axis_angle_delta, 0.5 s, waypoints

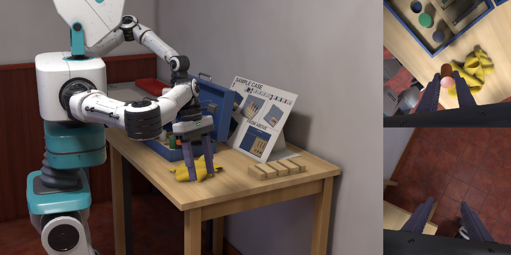R 383 -345 148, 11 -22 -97, -89 -45 0, 64. L 440 81 141, -3 -11 -99, 95 -31 1, 30. Base. Camera -71 -1671 744, 29 91 -31, 95 -30 0

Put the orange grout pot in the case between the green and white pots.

right position: 0.0 0.0 0.0; rotation: -0.97 0.15 -0.19 0.1
left position: -0.4 15.1 -0.7; rotation: 0.98 -0.18 0.10 4.1; gripper: 0.0
base: 0.0 0.0 0.0
